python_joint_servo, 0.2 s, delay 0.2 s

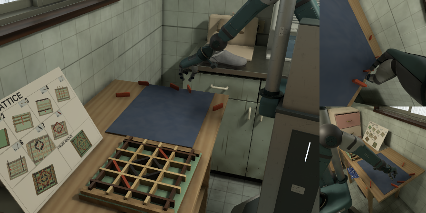R joints -92 26 115 -5 -26, 46 572 84, 26 18 -95, -38 92 7, 7, tips 15 31 125, 15 62 125, 6 44 74. Torso joints 545. Base. Camera -1277 10 662, 79 42 -45, 47 -88 1
arm.servo_j([-1.600, 0.461, 2.003, -0.094, -0.456])
arm.gripper.move(0.007)
arm.move_thumb(0.015, 0.031, 0.125)
arm.move_index(0.015, 0.062, 0.125)
arm.move_middle(0.006, 0.044, 0.074)
torso.move(0.545)
base.move(0.000, 0.000, 0.000)

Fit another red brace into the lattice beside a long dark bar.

arm.servo_j([-1.601, 0.461, 2.003, -0.095, -0.455])
arm.move_middle(0.006, 0.043, 0.074)
base.move(0.013, 0.000, -0.020)
